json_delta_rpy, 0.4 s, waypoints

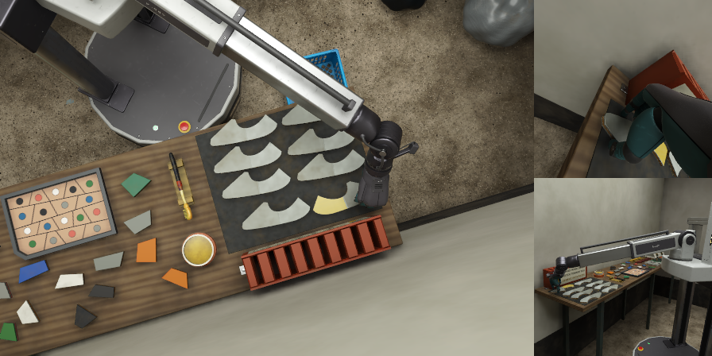R 848 -169 818, -10 -6 -99, 51 -86 -1, 26, tips 14 16 122, 15 77 123, 6 36 86, -9 31 78, -18 32 70. Base. Camera 644 -355 2144, -4 8 -100, 90 44 0

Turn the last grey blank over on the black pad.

{"arm": {"position": {"x": 0.0, "y": -0.5, "z": -1.6}, "rotation": {"roll": -0.2, "pitch": -0.2, "yaw": -0.1}, "grip": 0.01, "thumb": {"thumb_x": 2.6, "thumb_y": 21.4, "thumb_z": -3.7}, "index": {"index_x": 1.3, "index_y": -17.3, "index_z": -1.9}, "middle": {"middle_x": 0.0, "middle_y": -3.5, "middle_z": -6.9}, "ring": {"ring_x": 0.1, "ring_y": -1.8, "ring_z": -6.7}, "little": {"little_x": 2.7, "little_y": -0.8, "little_z": -7.2}}, "base": {"forward": -0.1, "left": 0.1, "turn_left": 0.0}}
